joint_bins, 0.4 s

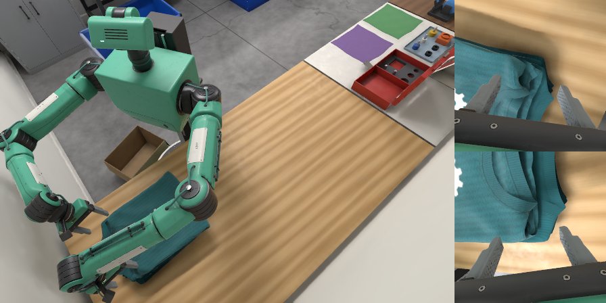R joints 83 22 -78 89 -82 88 4, 586 5 954, -16 28 -95, 87 -42 -27, 80. L joints 101 23 -106 67 101 -98 -77, 698 203 958, -17 20 -97, 86 -45 -24, 80. Torso joints 578. Base. Camera 647 615 1900, -45 -24 -86, -37 93 -7

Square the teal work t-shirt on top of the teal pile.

134 123 120 137 115 130 143 116 128 143 133 151 124 143 135 128 128 128 128 128
